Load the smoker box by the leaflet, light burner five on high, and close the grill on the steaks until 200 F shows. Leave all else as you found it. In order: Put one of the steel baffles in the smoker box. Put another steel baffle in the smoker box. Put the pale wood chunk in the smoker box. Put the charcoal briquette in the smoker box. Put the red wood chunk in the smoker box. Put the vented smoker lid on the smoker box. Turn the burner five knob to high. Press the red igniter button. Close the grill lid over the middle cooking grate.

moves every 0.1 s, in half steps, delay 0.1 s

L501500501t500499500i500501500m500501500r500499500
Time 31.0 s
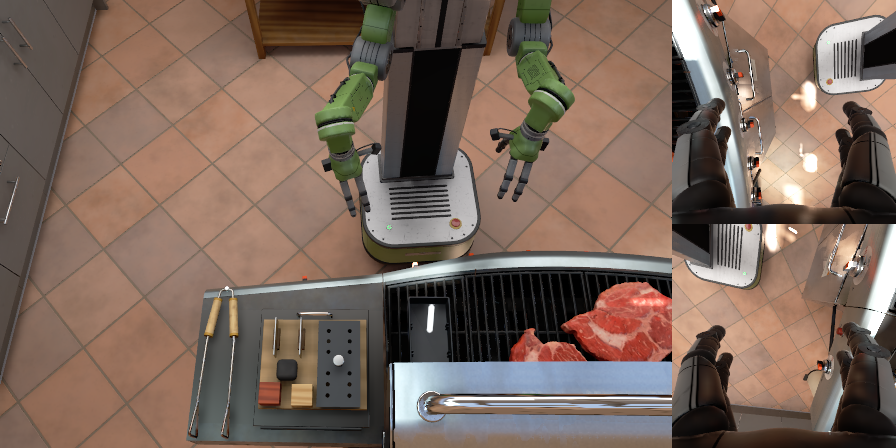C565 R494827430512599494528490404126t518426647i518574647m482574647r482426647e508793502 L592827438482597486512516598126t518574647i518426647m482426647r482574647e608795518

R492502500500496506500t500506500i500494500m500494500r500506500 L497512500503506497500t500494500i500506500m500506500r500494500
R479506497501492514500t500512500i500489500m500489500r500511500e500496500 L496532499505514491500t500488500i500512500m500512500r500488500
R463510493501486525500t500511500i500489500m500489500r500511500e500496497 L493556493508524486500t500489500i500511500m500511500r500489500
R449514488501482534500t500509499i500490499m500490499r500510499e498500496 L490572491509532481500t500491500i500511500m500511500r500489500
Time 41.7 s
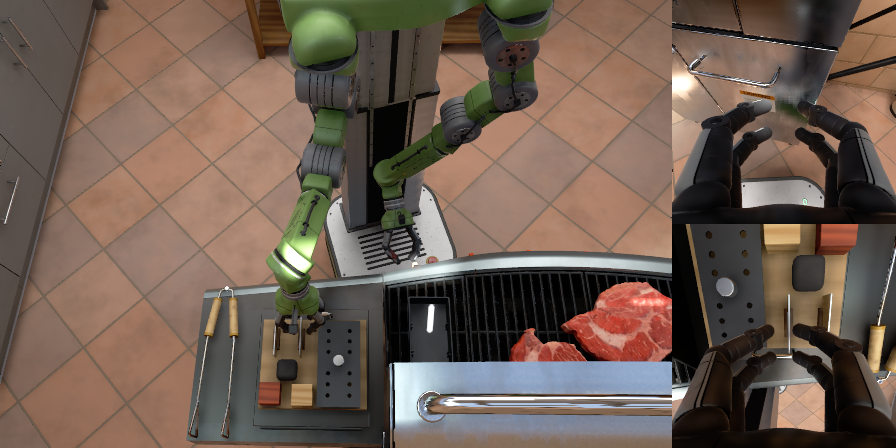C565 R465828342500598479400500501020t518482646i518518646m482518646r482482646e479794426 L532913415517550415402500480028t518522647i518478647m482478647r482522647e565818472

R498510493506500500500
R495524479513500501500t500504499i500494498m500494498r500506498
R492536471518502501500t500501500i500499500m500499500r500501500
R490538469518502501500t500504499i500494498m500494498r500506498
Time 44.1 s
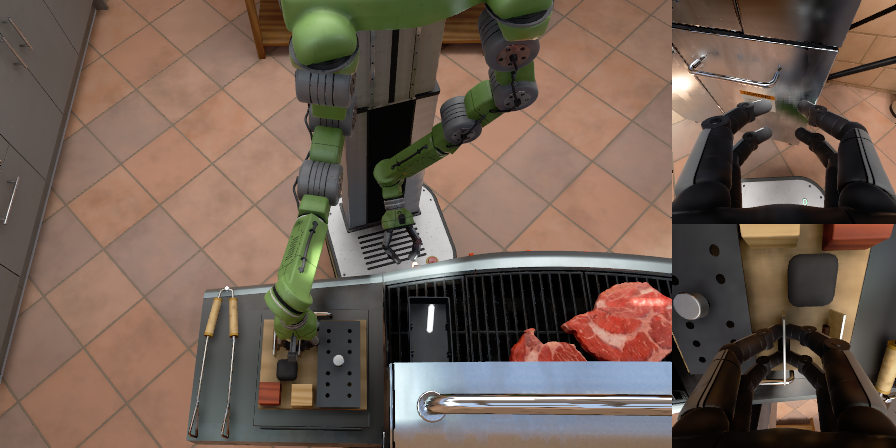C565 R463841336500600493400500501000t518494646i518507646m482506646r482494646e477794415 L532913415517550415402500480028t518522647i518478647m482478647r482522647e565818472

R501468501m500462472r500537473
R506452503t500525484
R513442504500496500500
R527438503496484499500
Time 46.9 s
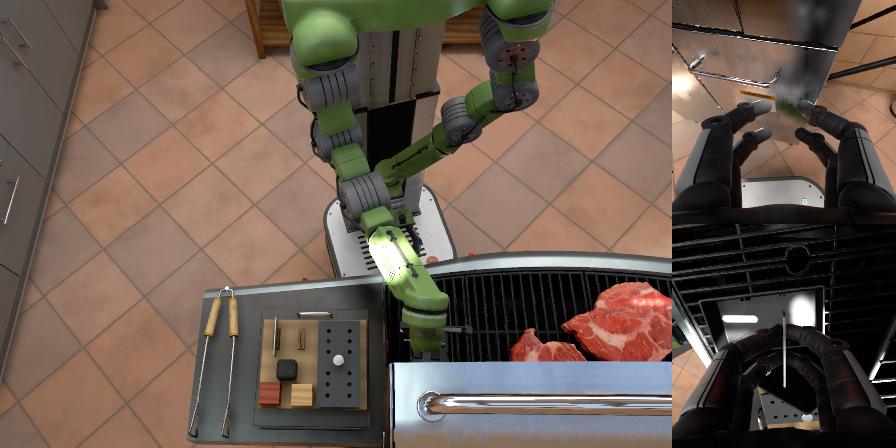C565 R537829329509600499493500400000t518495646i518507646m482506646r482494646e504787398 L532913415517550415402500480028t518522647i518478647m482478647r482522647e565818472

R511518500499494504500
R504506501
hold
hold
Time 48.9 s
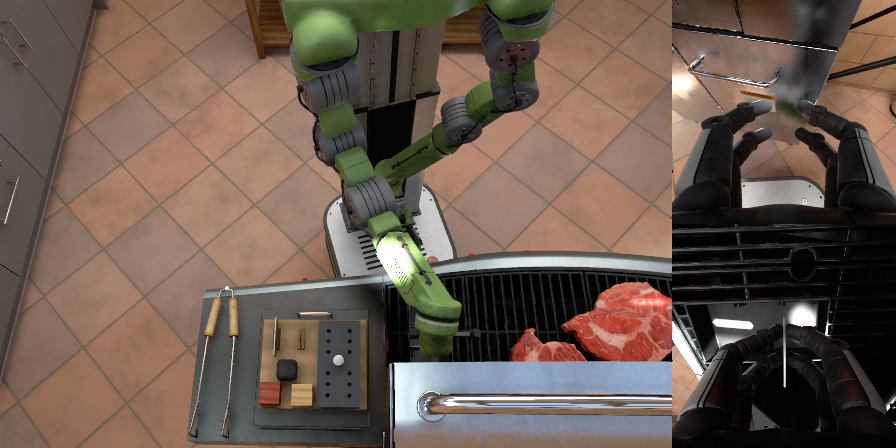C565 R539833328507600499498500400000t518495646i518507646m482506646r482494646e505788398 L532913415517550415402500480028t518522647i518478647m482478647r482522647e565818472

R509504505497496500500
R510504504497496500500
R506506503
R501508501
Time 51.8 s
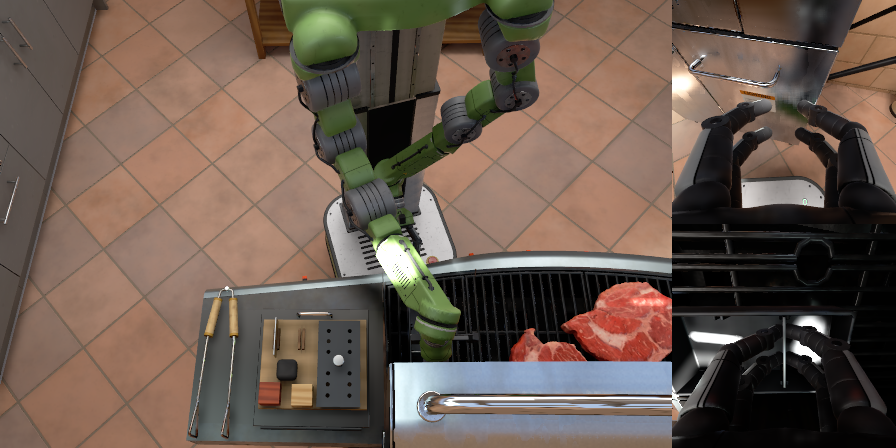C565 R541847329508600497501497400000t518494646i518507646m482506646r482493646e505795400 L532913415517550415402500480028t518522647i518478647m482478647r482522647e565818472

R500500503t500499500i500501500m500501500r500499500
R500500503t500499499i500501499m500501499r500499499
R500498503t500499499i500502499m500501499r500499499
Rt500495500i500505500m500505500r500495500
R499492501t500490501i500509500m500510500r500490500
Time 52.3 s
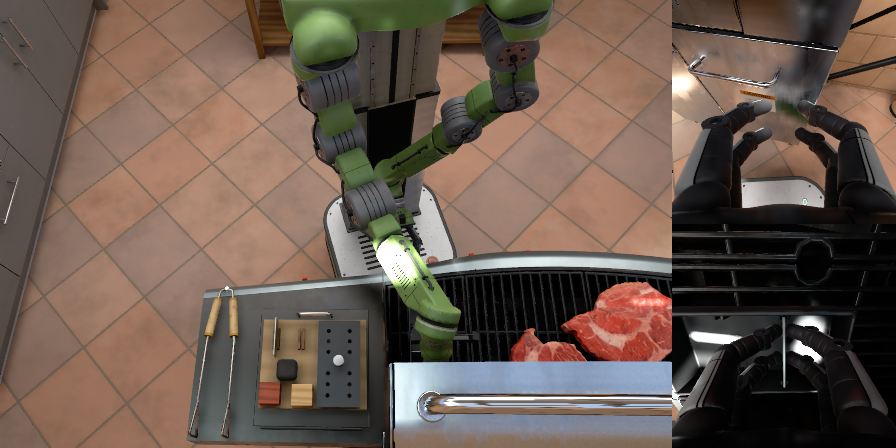C565 R541847329508600497501497400003t518491645i518510646m482509646r482490646e505795400 L532913415517550415402500480028t518522647i518478647m482478647r482522647e565818472

R499482501t500492501r500492500
R500470503i500504500m500505500
R497452503e503484494
R493436502500504497500e497480494
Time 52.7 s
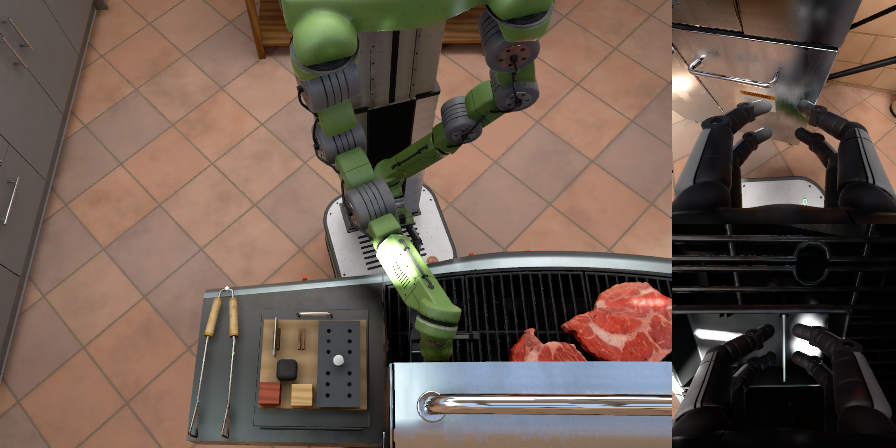C565 R541842329508600497501497400019t518482647i518517646m482518646r482482646e505792400 L532913415517550415402500480028t518522647i518478647m482478647r482522647e565818472

R482426502498516490500
R472428504498526485500
R465428506499530480500
R462428506498532479500
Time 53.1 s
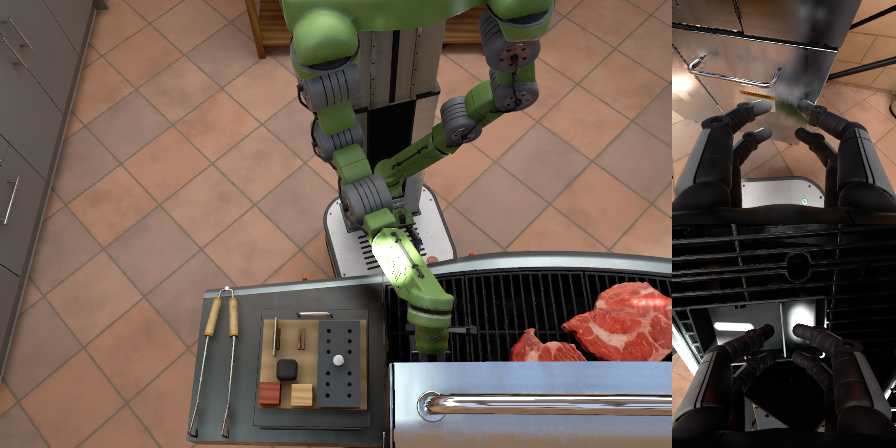C565 R537828329515599494488496401019t518482647i518518646m482518646r482482646e500788402 L532913415517550415402500480028t518522647i518478647m482478647r482522647e565818472

R459432506498532479500
R458436505498532479500
R455444502499532480500
R448452501499532480500
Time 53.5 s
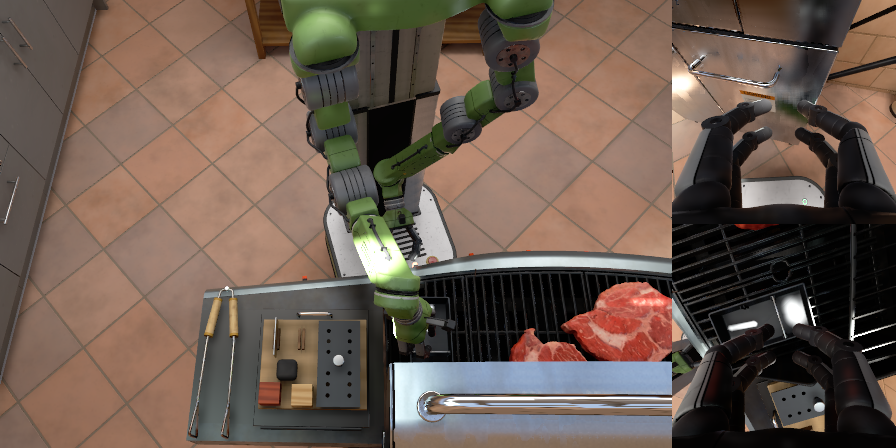C565 R529814330528595487465497406019t518482647i518518646m482518646r482482646e493785407 L532913415517550415402500480028t518522647i518478647m482478647r482522647e565818472

R436462498498534487500e469496515
R423468497498536496500e472498512
R414482496500538500500e474500511
R406492495501538501500e472502512
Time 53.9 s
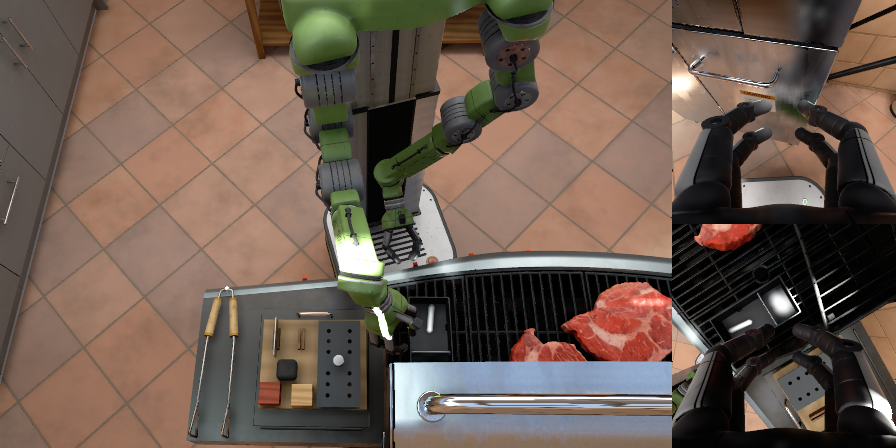C565 R515807329531593478443500418019t518482647i518518646m482518646r482482646e487785410 L532913415517550415402500480028t518522647i518478647m482478647r482522647e565818472

R405506497501538501500
R407512501501538501500
R410520509504538504500
R410526515507538504500
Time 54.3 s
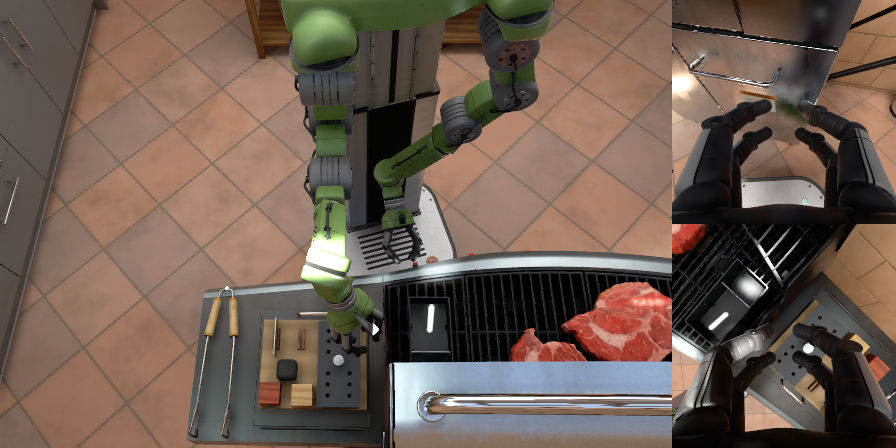C565 R495808328524593472423501437019t518482647i518518646m482518646r482482646e482787414 L532913415517550415402500480028t518522647i518478647m482478647r482522647e565818472

R413534520509538505500
R416538523509536505500
R416540526509536505500
R416542526507538504500e485520516
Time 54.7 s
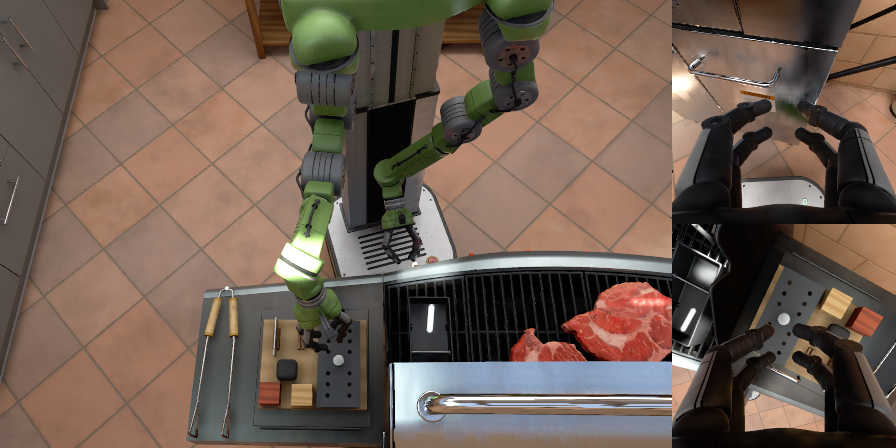C565 R476816332514595473409502459019t518482647i518518646m482518646r482482646e478789418 L532913415517550415402500480028t518522647i518478647m482478647r482522647e565818472

R416542526509538505500e485524513 Le503500500
R416542526509538505500
R422536523507534504500
R430534523507530504500
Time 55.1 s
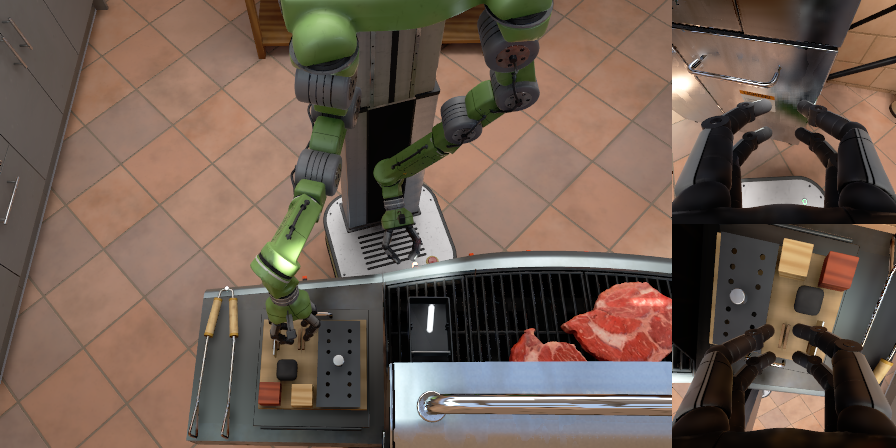C565 R458825337505597476401501485019t518482647i518518646m482518646r482482646e475793421 L532913415517550415402500480028t518522647i518478647m482478647r482522647e565818472

R446524518504524504500
R464516513504518504500
R482508508
R496502504
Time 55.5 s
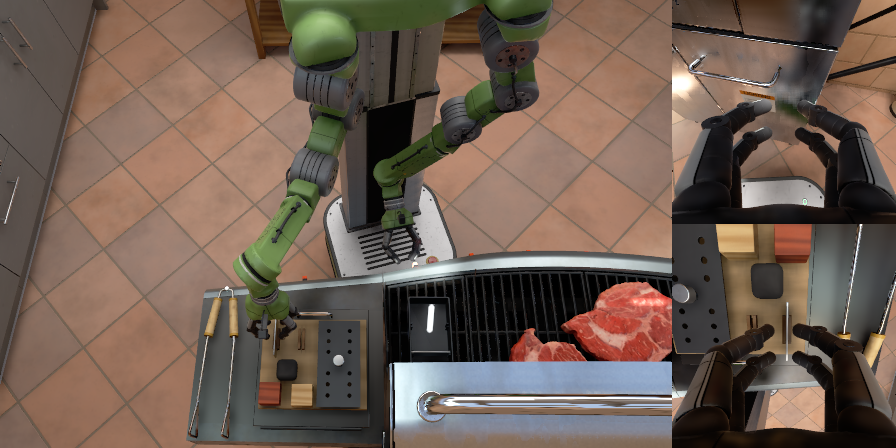C565 R448830340500598480400500501019t518482647i518518646m482518646r482482646e473794421 L532913415517550415402500480028t518522647i518478647m482478647r482522647e565818472

hold
hold
hold
hold
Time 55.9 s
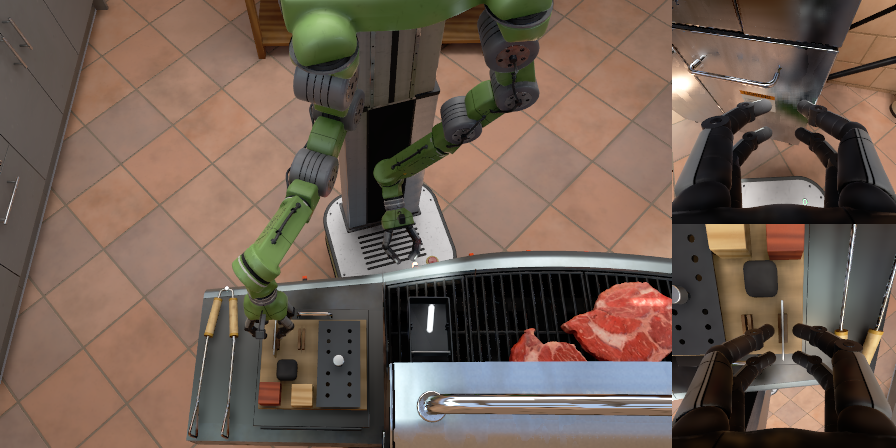C565 R448830340499598480400499501019t518482647i518518646m482518646r482482646e473794421 L532913415517550415402500480028t518522647i518478647m482478647r482522647e565818472

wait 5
R503496503
hold
R503498503
hold
hold
R501508493507500498500t500501500i500499500m500499500r500502500
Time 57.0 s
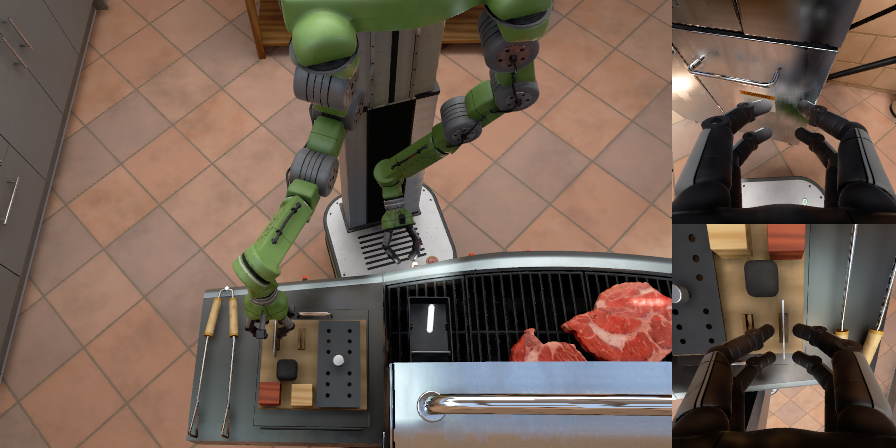C565 R448830340499598480400499501019t518482647i518518646m482518646r482482646e474794421 L532913415517550415402500480028t518522647i518478647m482478647r482522647e565818472

R502520486514500499500t500503499i500496499m500496499r500504499
R502530480517500499500t500501500i500499500m500499500r500501500
R504536481517502499500t500504499i500496499m500495499r500505499
R502532489511502500500t500499501i500501501m500501501r500499501
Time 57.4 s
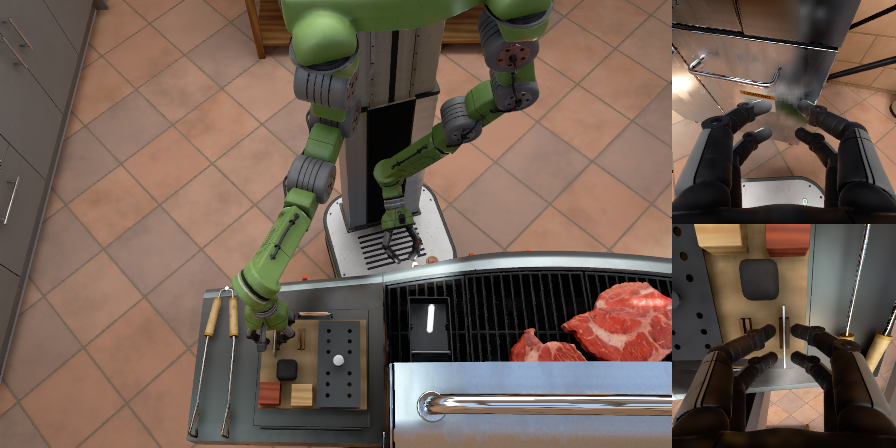C565 R448836337500600491400500501015t518485646i518515646m482515646r482485646e472792413 L532913415517550415402500480028t518522647i518478647m482478647r482522647e565818472

R503526497
R502520504
R502514504r500499500
R500508503
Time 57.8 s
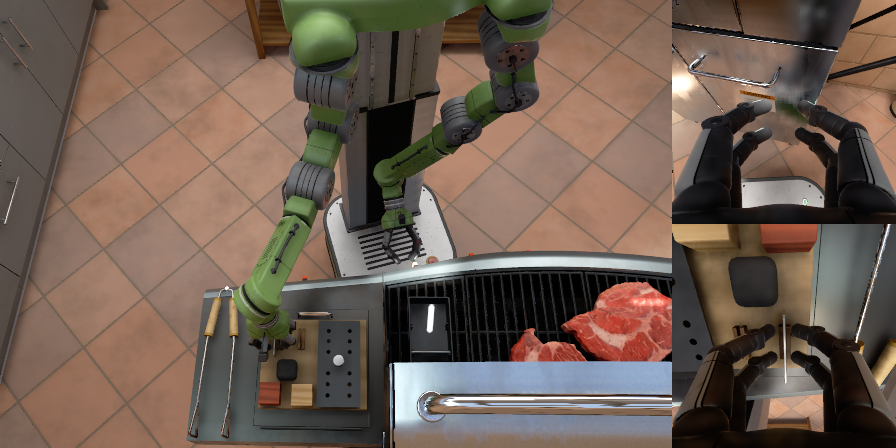C565 R448841336500600493400500502017t518483647i518516646m482516647r482484647e472793412 L532913416517550415402500480028t518522647i518478647m482478647r482522647e565818472

hold
hold
hold
Rt500504500i500498500m500497500r500503500
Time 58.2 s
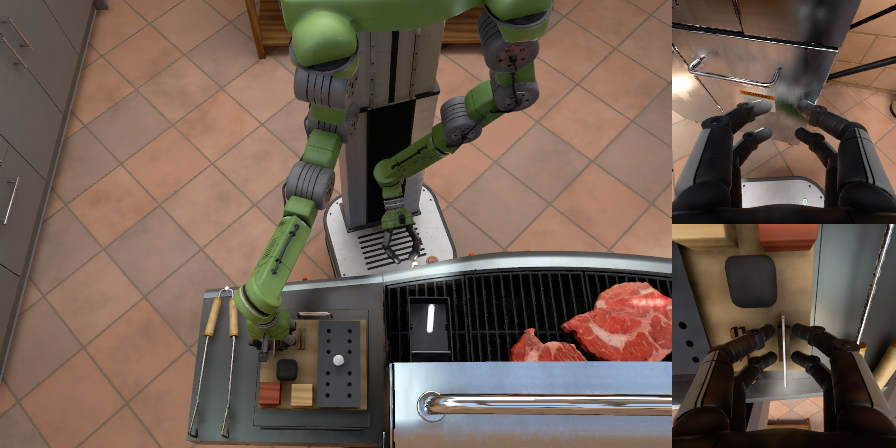C565 R448842336500600493400500502017t518483647i518516646m482516647r482483646e472794412 L532913415517550415402500480028t518522647i518478647m482478647r482522647e565818472

Rt500506500i500495500m500495500r500505500
Rt500506500m500495500
Rt500506500i500495500m500495500r500505500
Rt500506500i500495500m500495500r500505500
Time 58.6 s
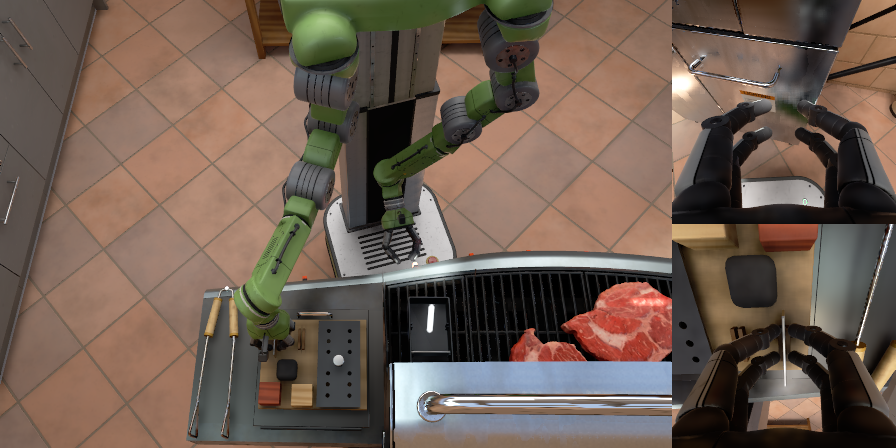C565 R448841336500600493400500502005t518490647i518511647m482511647r482488647e472794413 L532913415517550415402500480028t518522647i518478647m482478647r482522647e565818472

Rt500506500i500495500m500495500r500505500
Rt500501500i500495500m500499500r500505500
Rt500507497i500493497m500492497r500506497
Rt500517490i500478487m500477487r500521488
R501496501t500527483i500465476m500465476r500533477
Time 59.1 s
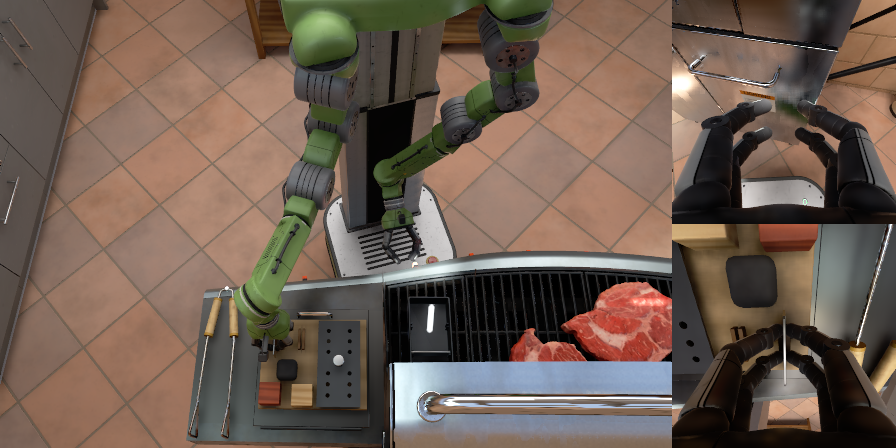C565 R448841336500600493400500502000t518494647i518508647m482508647r482493646e472794413 L532913415517550415402500480028t518522647i518478647m482478647r482522647e565818472

R501492501t500529481i500462472m500462472r500536474
R503480503i500463473m500463473r500535475
R503468503m500463474
R507452504500498500500
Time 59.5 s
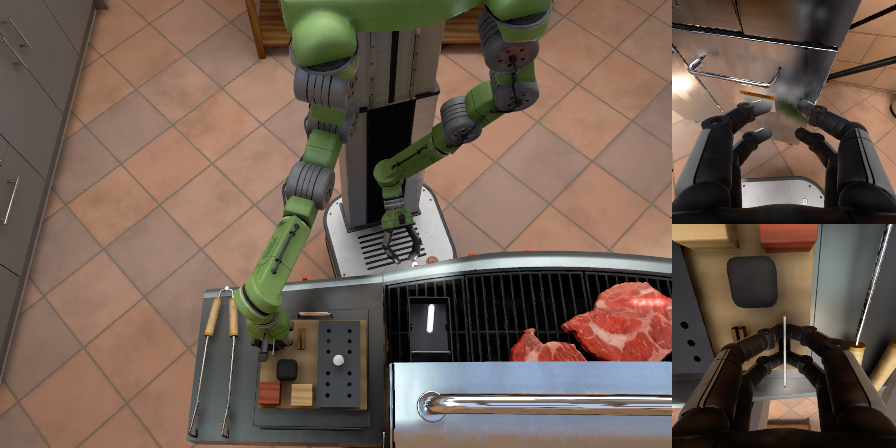C565 R448839336500600493400500502000t519495646i518507646m482507646r482494645e472792412 L532913415517550415402500480028t518522647i518478647m482478647r482522647e565818472

R517442502500496500500e504476496
R544438502496484499500e513480504
R568442503491472498500e520486513
R585446502490464496500e525490517
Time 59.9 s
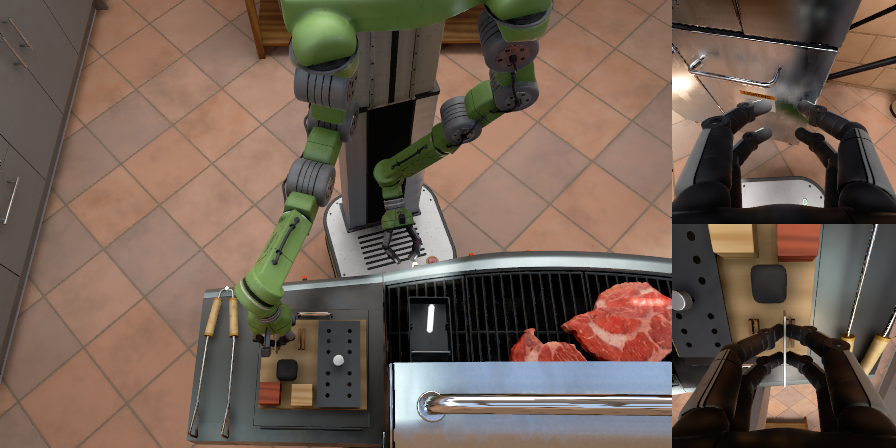C565 R454828336501600490400501494000t519495646i518507646m482507646r482494645e474788414 L532913415517550415402500480028t518522647i518478647m482478647r482522647e565818472

R591448502490462496500e523492513
R593448502490462496500e523496508
R593450502490462496500e523496505
R592452501488460495500e521498501
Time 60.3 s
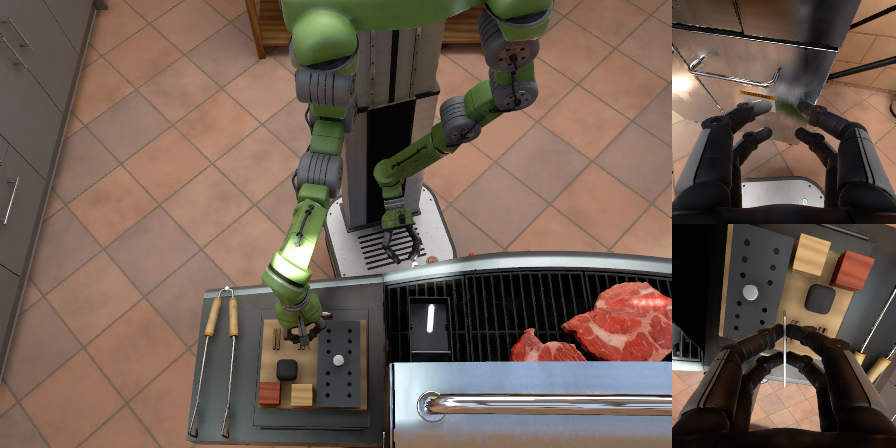C565 R473818336506598483405501468000t519495646i518507646m482507646r482494645e479787416 L532913415517550415402500480028t518522647i518478647m482478647r482522647e565818472

R592454501488460495500e521498498 Le503500500
R591462502493462496500e520492494
R585470502494462497500e521488489
R578482501497460497500e518488487
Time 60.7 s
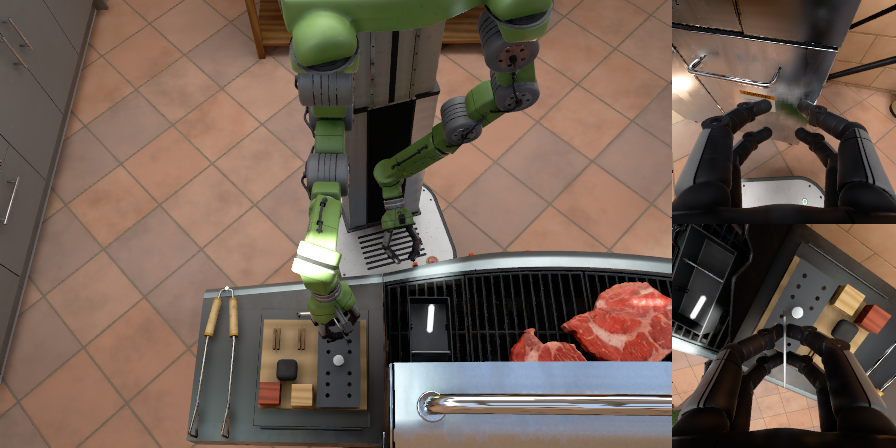C565 R491809335514597480418500443000t519495646i518507646m482507646r482494645e484786415 L532913415517550415402500480028t518522647i518478647m482478647r482522647e565818472

R574488500499460499500e519488482
R574494500501460499500e520488481
R574494500501460499500
R572498501499460499500
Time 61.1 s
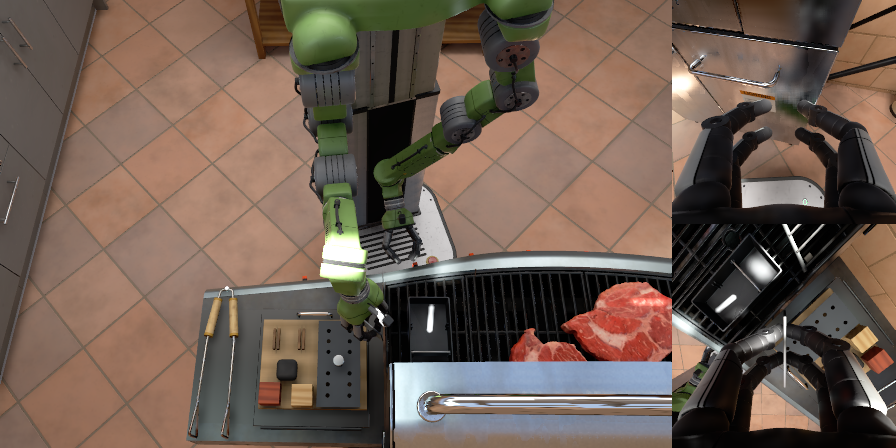C565 R507807334519597484437500422000t519495646i518507646m482507646r482494645e488784411 L532913415517550415402500480028t518522647i518478647m482478647r482522647e565818472

R569502501499460499500
R568510506500462500500
R567522513502462504500
R567546524502464510500e530508503
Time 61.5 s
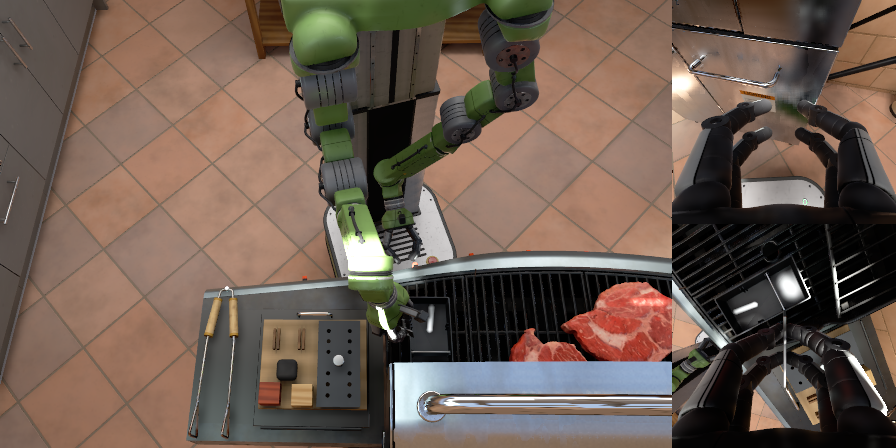C565 R521809335523597490461500408000t519495646i518507646m482507646r482494645e493783408 L532913415517550415402500480028t518522647i518478647m482478647r482522647e565818472

R566566531503466514500e532512513
R564578537504466517500e532520516
R557578536504470517500e530530512
R545564531502476513500
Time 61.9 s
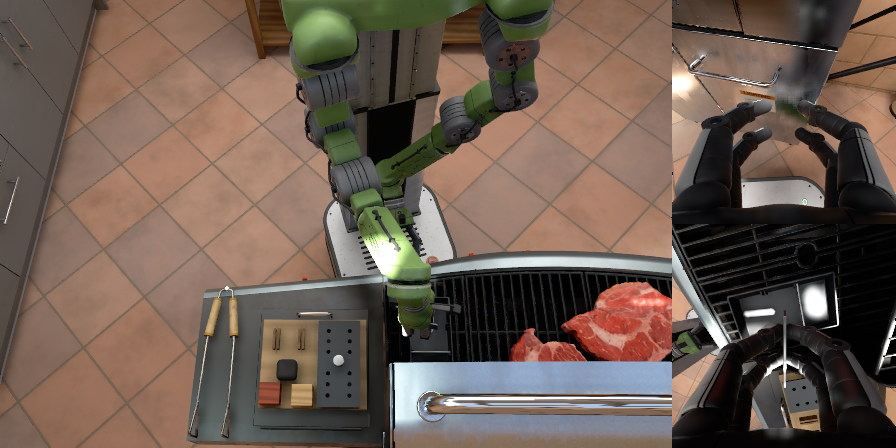C565 R534823341514599498486500401000t519495646i518507646m482507646r482494645e500787410 L532913415517550415402500480028t518522647i518478647m482478647r482522647e565818472

R533546523500482508500
R520528516500488506500
R512518511500492503500
R505508507
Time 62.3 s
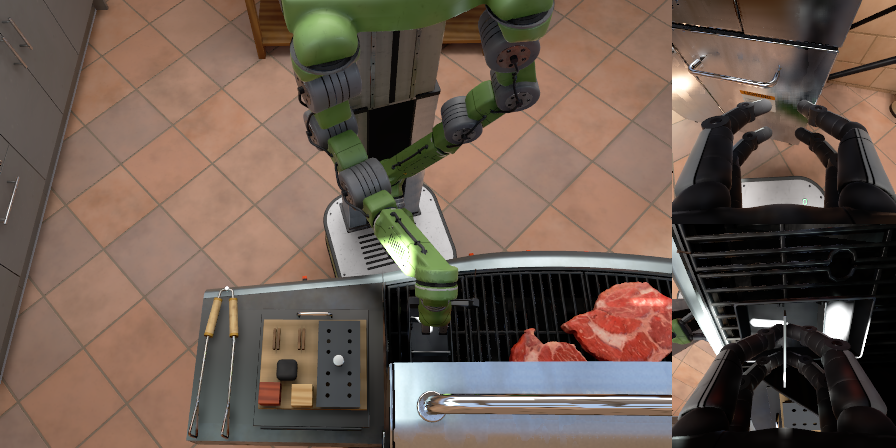C565 R541832345507600500497500400000t519495646i518507646m482506646r482494645e502791411 L532913415517550415402500480028t518522647i518478647m482478647r482522647e565818472

R502502504
Rt500527482i500462472r500534476
hold
hold
hold
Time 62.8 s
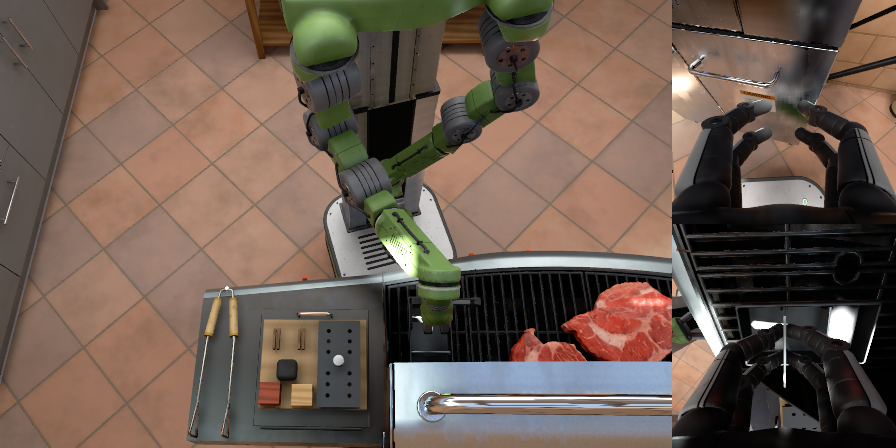C565 R541833345507600500498500400000t519495646i518507646m482506646r482494645e502791411 L532913415517550415402500480028t518522647i518478647m482478647r482522647e565818472

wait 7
R497498503
hold
hold
hold
R501502501
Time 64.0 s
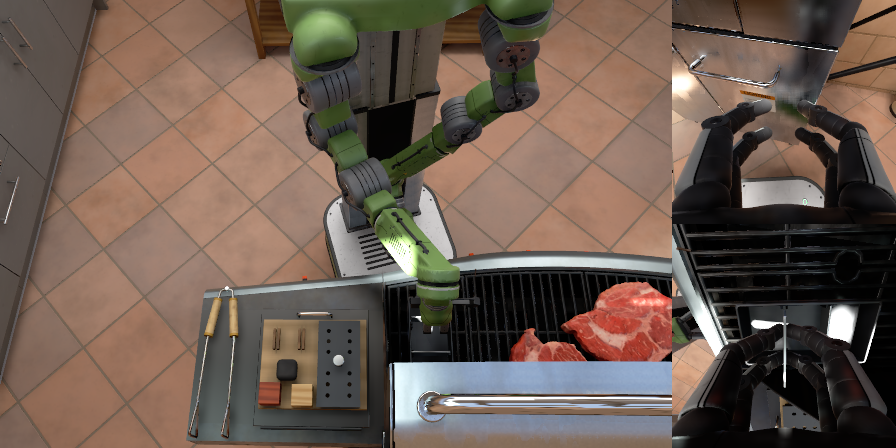C565 R541833345507600500498500400000t519495646i518507646m482506646r482494645e502791411 L532913415517550415402500480028t518522647i518478647m482478647r482522647e565818472

R501506501500496500500
R501508501
R500508503
R500510503
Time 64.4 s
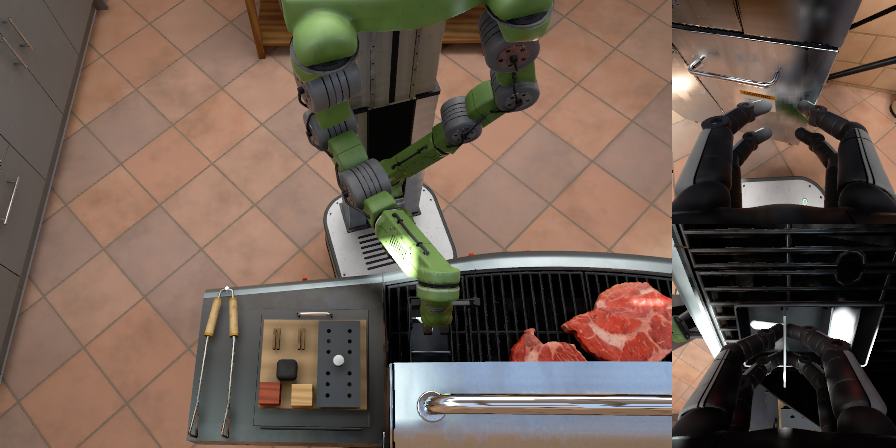C565 R541835345507600500500500400000t519495646i518507646m482506646r482494645e502792411 L532913415517550415402500480028t518522647i518478647m482478647r482522647e565818472

R500512503
R500510503
R500510503
R500512503
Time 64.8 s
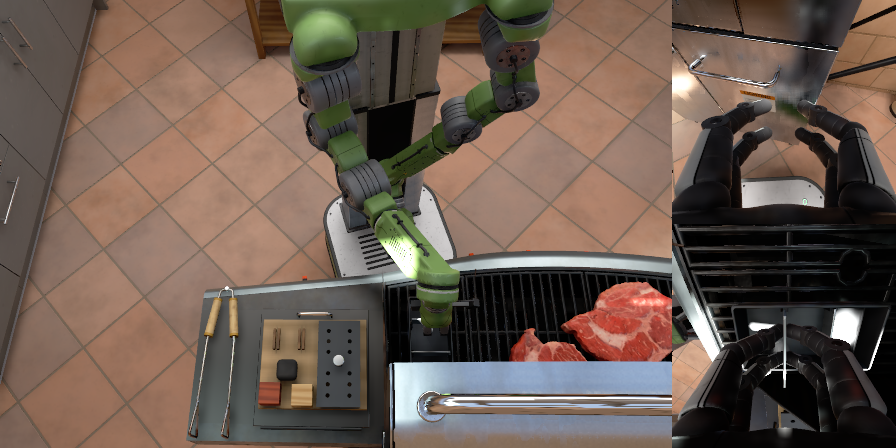C565 R541837345507600500500500400000t519495646i518507646m482506646r482494645e502793412 L532913416517550415402500480028t518522647i518478647m482478647r482522647e565818472

R499514501
R497518503
R497520503i500462471m500464475r500534477
R499498501500500500500
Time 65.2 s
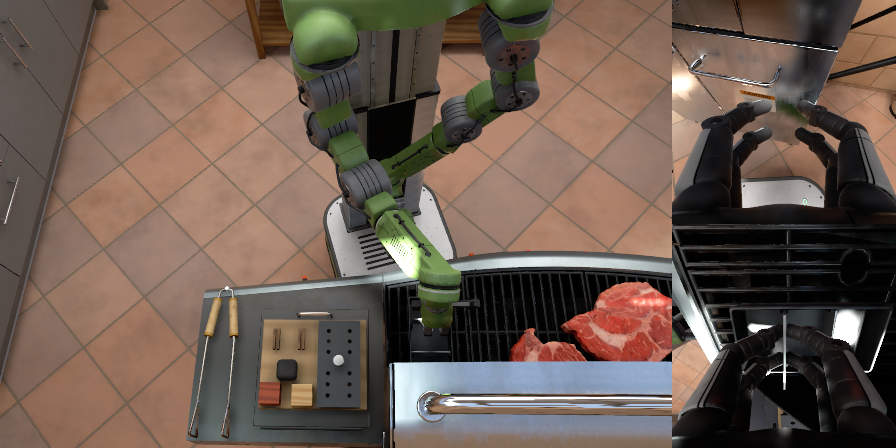C565 R541838345506600500500500400000t519495646i518507646m482506645r482494644e503794412 L532913416517550415402500480028t518522647i518478647m482478647r482522647e565818472

Rm500465476r500533479
hold
hold
R497496503500500497500m500464475r500534477
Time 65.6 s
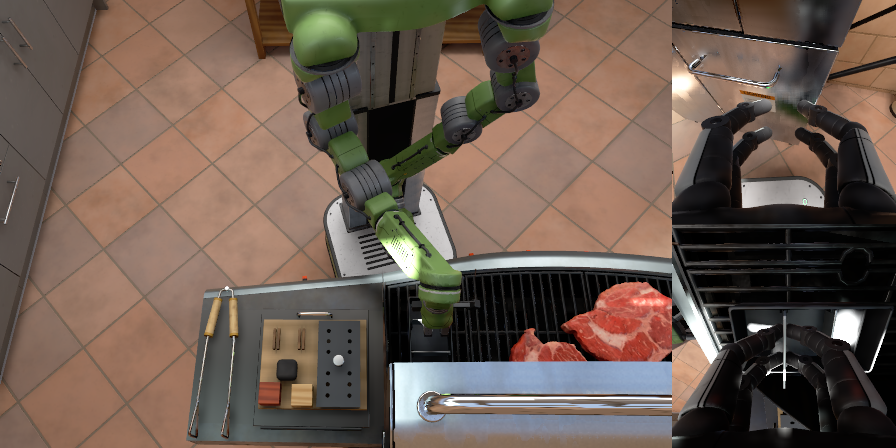C565 R541838345506600500500500400000t519495646i518507646m482506645r482494645e503794412 L532913415517550415402500480028t518522647i518478647m482478647r482522647e565818472

hold
R499496504500500497500
R497496503501498496500
R497496503501498493500
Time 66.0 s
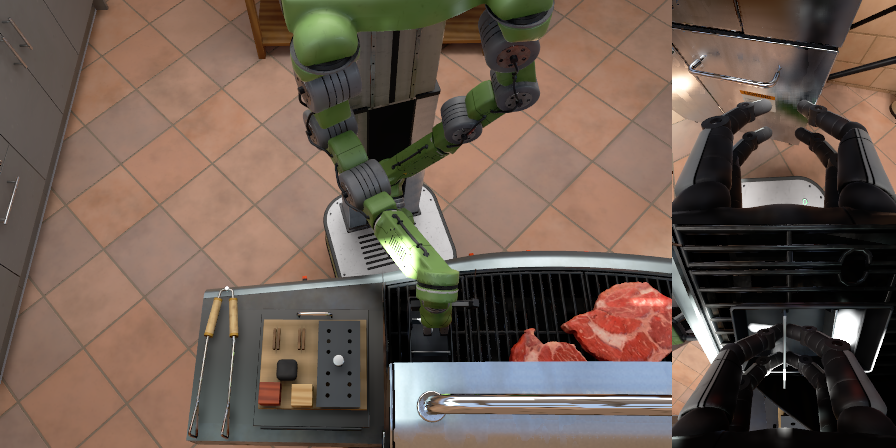C565 R541838346509600500501500400000t519495646i518507646m482506645r482494645e502794412 L532913416517550415402500480028t518522647i518478647m482478647r482522647e565818472

R497494503500498492500
R499496504498498493500
R500502503
R500508503
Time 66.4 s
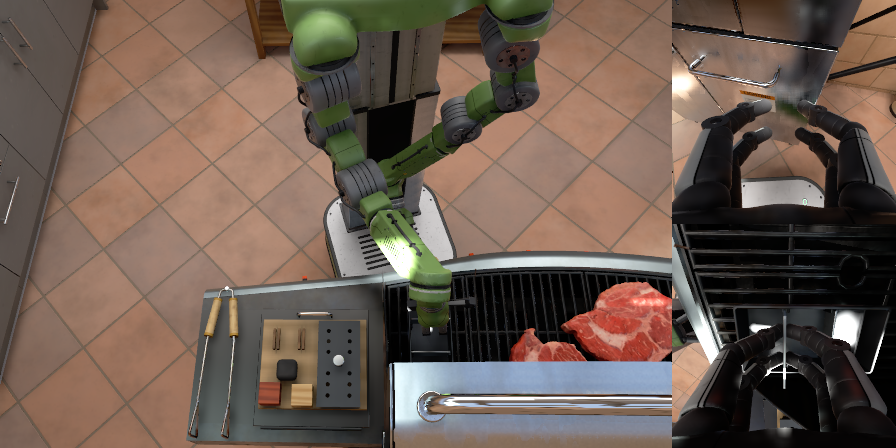C565 R541838346513599500502500400000t519495646i518507646m482506645r482494645e500795413 L532913415517550415402500480028t518522647i518478647m482478647r482522647e565818472

R499510501
R500510503
R500510503
R500512503
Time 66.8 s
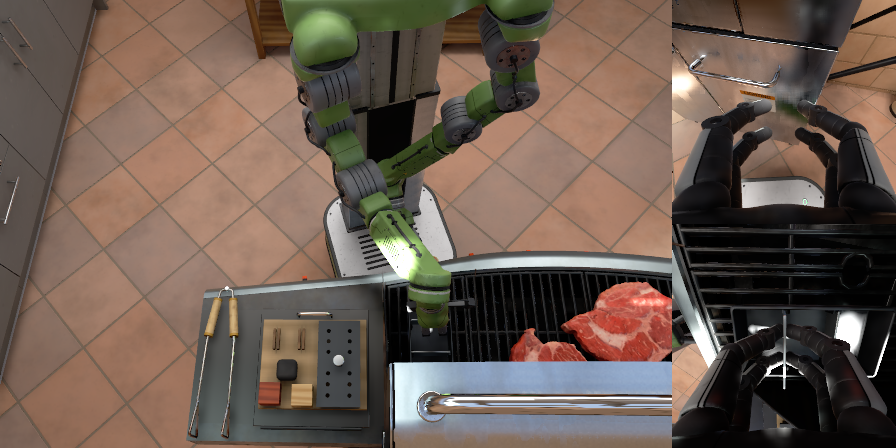C565 R541839346513599500502500400000t519495646i518507646m482506645r482494645e500796413 L532913416517550415402500480028t518522647i518478647m482478647r482522647e565818472

R499516501
R499498501
hold
hold
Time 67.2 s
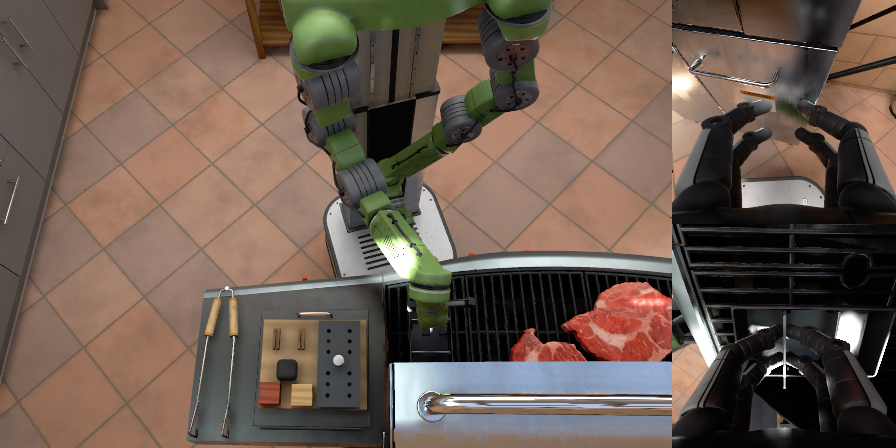C565 R541839346513599500502500400000t519495646i518507646m482506645r482494645e500795413 L532913416517550415402500480028t518522647i518478647m482478647r482522647e565818472

hold
hold
hold
hold
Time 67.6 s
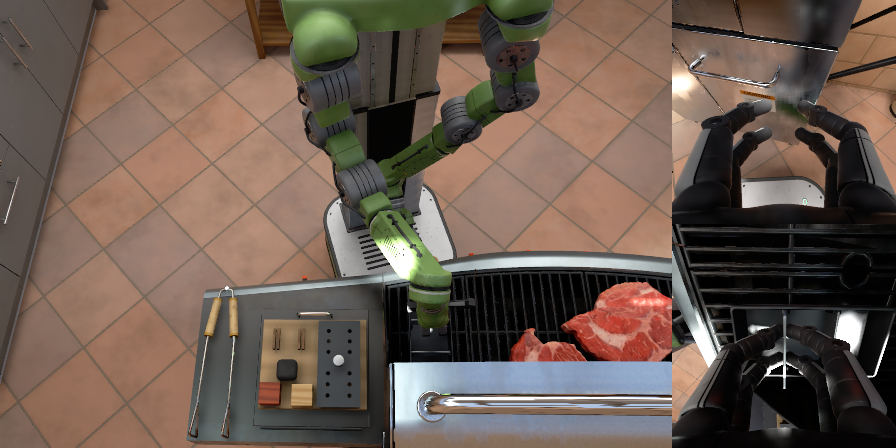C565 R541839346513599500502500400000t519495646i518507646m482506645r482494645e500795413 L532913416517550415402500480028t518522647i518478647m482478647r482522647e565818472

R501502501500502500500
hold
R501502501
R500502500
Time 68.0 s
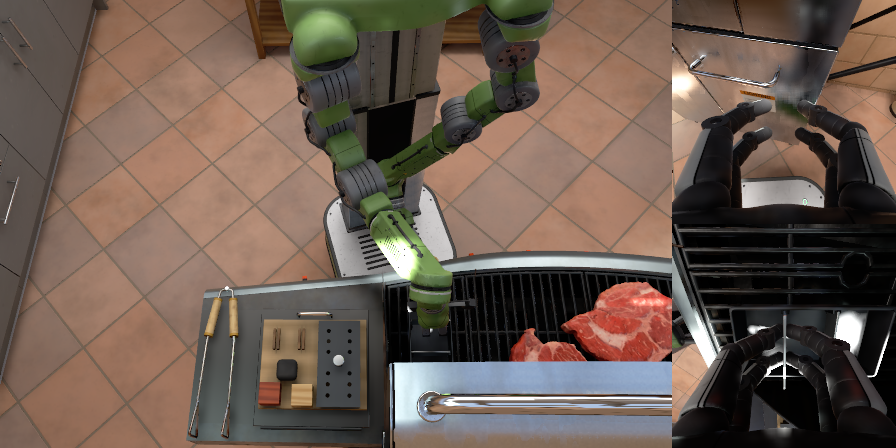C565 R541839345512599500501500400000t519495646i518507646m482506645r482494645e501795413 L532913415517550415402500480028t518522647i518478647m482478647r482522647e565818472

hold
R500500500i500461471m500465476r500534478
R500502503
hold
